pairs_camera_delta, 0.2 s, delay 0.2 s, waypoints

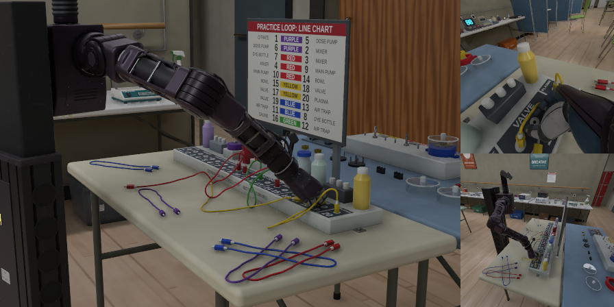R 220 115 1602, 30 54 78, 71 42 -57, 11, tips 12 22 105, 13 54 104, 5 37 62, -9 34 58, -18 33 52. Base. Camera 526, 0 -97 -22

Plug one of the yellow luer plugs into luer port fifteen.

position x=+2 y=+2 z=-2 rotation rx=-0.2 ry=+0.2 rz=-0.2 grip=+12 thumb thumb_x=+0 thumb_y=+0 thumb_z=+0 index index_x=-3 index_y=+23 index_z=+1 middle middle_x=+0 middle_y=+0 middle_z=+0 ring ring_x=+0 ring_y=+0 ring_z=-2 little little_x=+0 little_y=+0 little_z=+1 | base forward=+0 left=+0 turn_left=+0.0
